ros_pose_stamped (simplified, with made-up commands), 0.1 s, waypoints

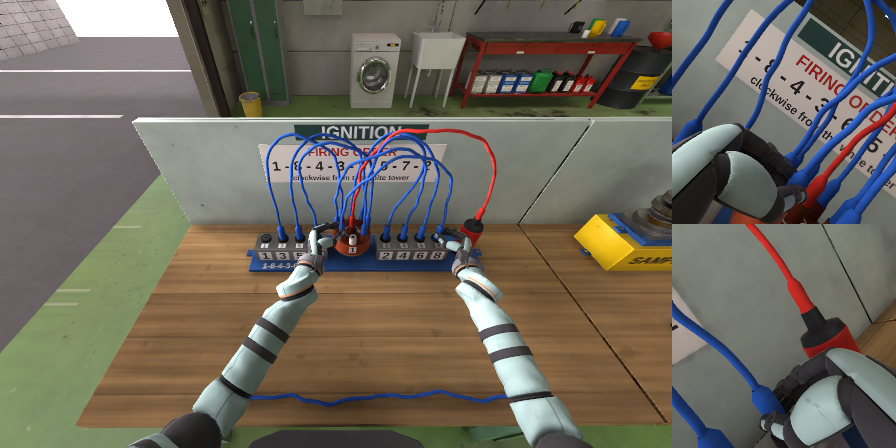R 618 -298 94, 81 56 -19, 57 -82 2, 11, tips 14 27 104, 18 50 105, 4 51 105. L 587 -10 142, 56 -83 -5, -83 -55 -8, 7, tips 15 -30 103, 18 -50 106, 4 -50 106. Base. Head 0 38. Camera 131 -1 611, 71 0 -70, 0 -100 0
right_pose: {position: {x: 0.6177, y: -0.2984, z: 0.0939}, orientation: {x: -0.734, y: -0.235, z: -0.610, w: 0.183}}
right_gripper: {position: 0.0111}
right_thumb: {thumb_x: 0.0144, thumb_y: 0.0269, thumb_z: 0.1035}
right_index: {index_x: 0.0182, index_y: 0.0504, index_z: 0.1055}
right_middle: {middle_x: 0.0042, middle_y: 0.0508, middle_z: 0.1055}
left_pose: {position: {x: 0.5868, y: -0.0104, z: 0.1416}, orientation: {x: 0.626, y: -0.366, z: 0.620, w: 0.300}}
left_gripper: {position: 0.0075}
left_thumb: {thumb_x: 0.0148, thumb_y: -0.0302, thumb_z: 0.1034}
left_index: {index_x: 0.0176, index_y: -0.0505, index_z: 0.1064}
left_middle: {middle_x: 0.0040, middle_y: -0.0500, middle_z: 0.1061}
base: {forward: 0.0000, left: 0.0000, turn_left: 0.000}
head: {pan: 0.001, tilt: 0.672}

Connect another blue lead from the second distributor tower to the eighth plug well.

right_pose: {position: {x: 0.6177, y: -0.2981, z: 0.0932}, orientation: {x: -0.735, y: -0.235, z: -0.609, w: 0.185}}
right_gripper: {position: 0.0001}
right_thumb: {thumb_x: 0.0194, thumb_y: 0.0685, thumb_z: 0.0760}
right_index: {index_x: 0.0159, index_y: 0.0196, index_z: 0.0872}
right_middle: {middle_x: 0.0043, middle_y: 0.0319, middle_z: 0.0952}
left_pose: {position: {x: 0.5884, y: -0.0105, z: 0.1414}, orientation: {x: 0.627, y: -0.365, z: 0.619, w: 0.301}}
left_gripper: {position: 0.0000}
left_thumb: {thumb_x: 0.0203, thumb_y: -0.0710, thumb_z: 0.0743}
left_index: {index_x: 0.0156, index_y: -0.0181, index_z: 0.0866}
left_middle: {middle_x: 0.0042, middle_y: -0.0311, middle_z: 0.0958}
base: {forward: 0.0005, left: 0.0011, turn_left: 0.000}
head: {pan: -0.003, tilt: 0.669}
